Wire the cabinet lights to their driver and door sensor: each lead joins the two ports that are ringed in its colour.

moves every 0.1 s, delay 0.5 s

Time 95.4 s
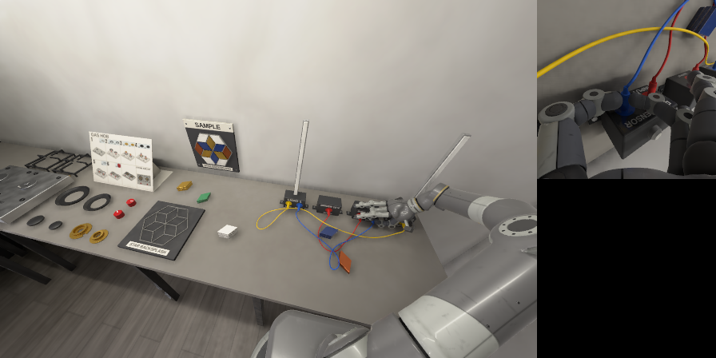C542 R621681380446582519420443517007t500482657i530595676m500513660r470598675e618575291

R500457473498500492500i500511491r500510492
R494455468496500485500i500508494r500509492e468450468
R490460466494500479500r500506495e462450462
R490470467495499479500i500502499e458456470
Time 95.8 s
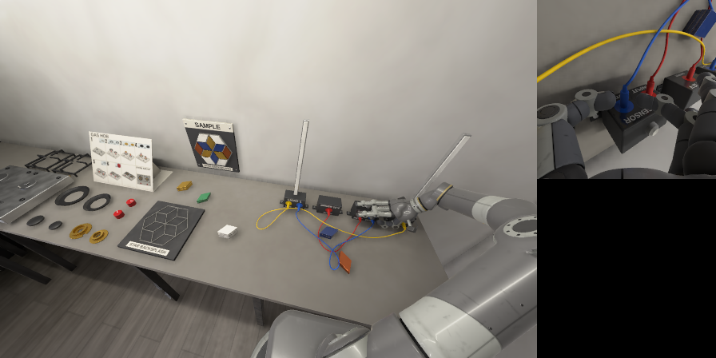C542 R622677378446582519420443518029t500472657i530610668m500525659r470610669e618574290

R490482471496499483500r500502498e458465482
R494493482497500490500
R499498493
hold
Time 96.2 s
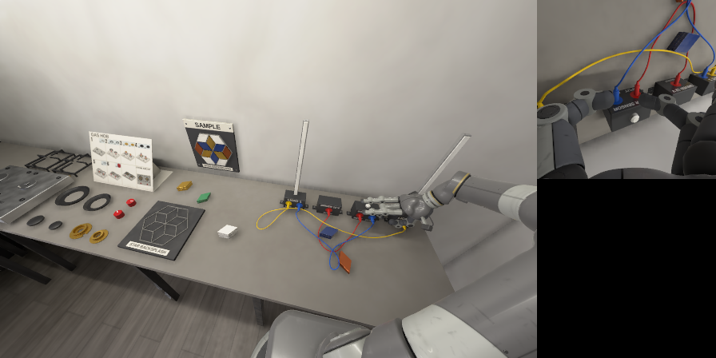C542 R622660366461591516411458520032t500471658i530624658m500527660r470622660e608557279

Rr500503497
Rr500503497
hold
Rr500503497
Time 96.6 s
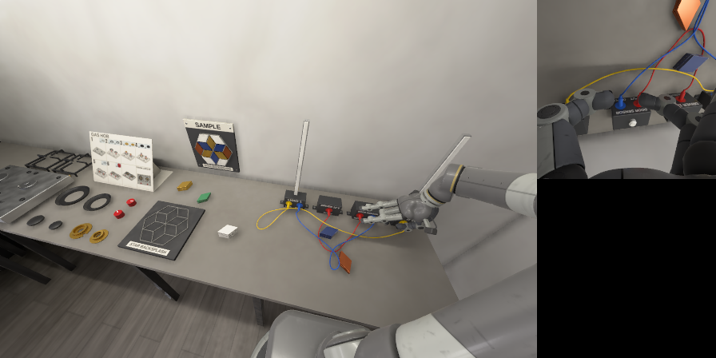C542 R620653356482598512404480521032t500471658i530624657m500527660r470621660e592541269

Rr500503497
Rr500503497
Rr500506494
hold
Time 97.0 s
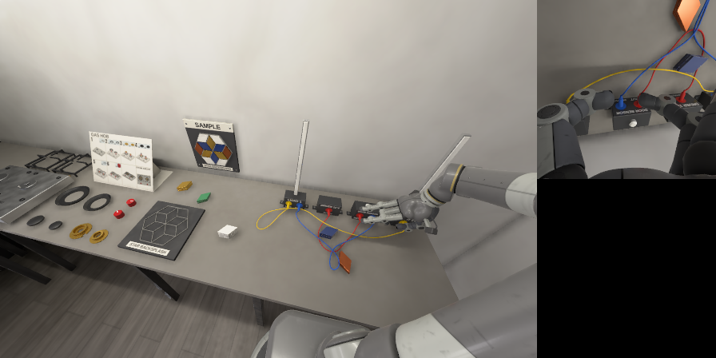C542 R620653355481598512405479521032t500471658i530624657m500527660r470619662e591541269

hold
hold
hold
hold
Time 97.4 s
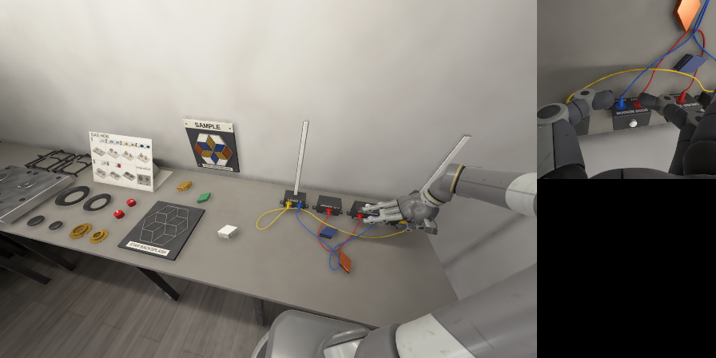C542 R619653355481598512405479521032t500471658i530624657m500527660r470617663e591541269

hold
hold
hold
hold
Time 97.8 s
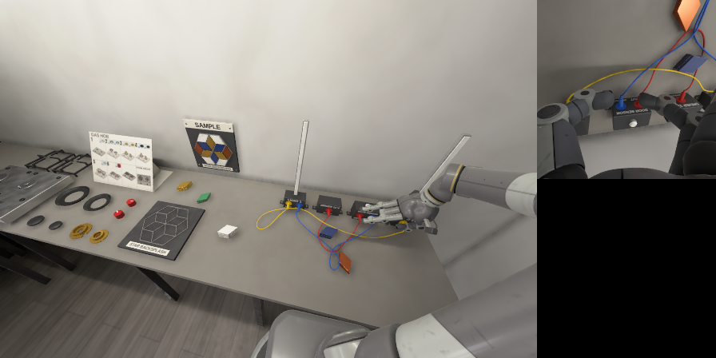C542 R619653355481598512405479521032t500471658i530624657m500527660r470619662e591541269

done
